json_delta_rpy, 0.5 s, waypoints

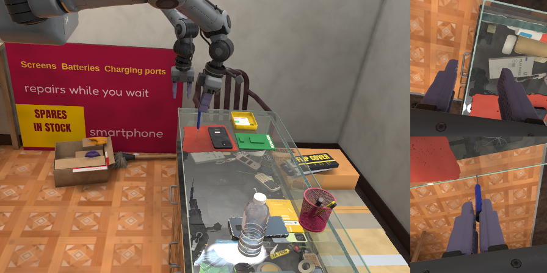R 520 -100 1176, -19 -1 -98, 0 -100 1, 10. L 473 250 1062, 1 0 -100, 100 0 1, 50. Base. Camera 348 -1236 1723, 14 85 -50, 99 -11 9

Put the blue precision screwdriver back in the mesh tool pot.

{"right": {"position": {"x": 0.0, "y": 0.0, "z": 0.1}, "grip": 0.00}, "left": {"position": {"x": 0.0, "y": -0.9, "z": 0.2}}, "base": {"forward": -10.3, "left": -12.9, "turn_left": 2.4}}
